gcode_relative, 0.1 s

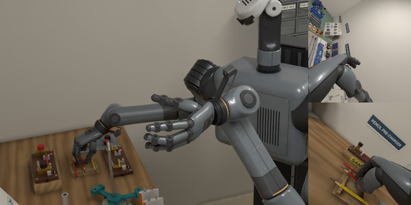R 186 -703 819, 18 -11 -98, 82 -54 21, 3, tips 17 36 123, 24 57 125, 6 55 125, -13 40 64. L 528 -11 1339, 59 -79 17, -80 -55 23, 96, tips 17 13 122, 29 -106 123, 6 -107 125, -18 -107 121. Base. Camera 1267 659 1819, -68 -61 -41, -65 76 -6

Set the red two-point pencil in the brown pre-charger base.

T1 G91 G1 X-2.6 Y0.7 Z12.5 A0.0 B0.0 C0.0 S0.0
